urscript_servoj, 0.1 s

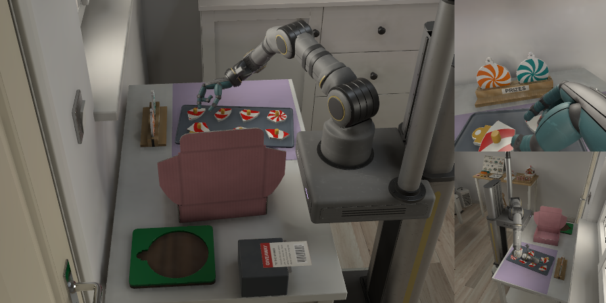R joints 63 71 -6 65 -103 -68 112, 422 -369 57, 36 68 -64, 89 -46 0, 13, tips 12 21 104, 13 58 106, 6 36 62. Torso joints 577. Base. Camera 441 1237 1200, -4 -77 -64, -100 6 -1
servoj([1.0927, 1.2437, -0.1122, 1.1419, -1.7970, -1.1852, 1.9502])
rq_move(213)
set_thumb([0.012, 0.021, 0.104])
set_index([0.013, 0.058, 0.106])
set_middle([0.006, 0.036, 0.062])
set_torso([0.577])
set_base([0.000, 0.000, 0.0000])

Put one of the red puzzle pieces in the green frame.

servoj([1.0581, 1.2228, -0.0791, 1.2594, -1.7419, -1.1107, 1.8635])
rq_move(212)
set_index([0.012, 0.057, 0.105])
